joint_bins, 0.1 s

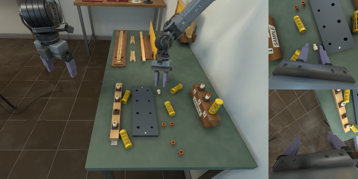R joints 11 -6 -41 99 8 -112 34, 391 36 221, 0 0 -100, 0 100 0, 94. L joints -20 74 -72 114 42 -39 -133, 160 409 61, 47 16 -87, -13 -96 -25, 33. Torso joints 655. Base. Camera 732 436 576, -67 -20 -71, -31 95 3

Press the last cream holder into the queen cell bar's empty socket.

128 128 128 128 128 128 128 255 123 120 128 122 145 137 139 90 128 128 128 128
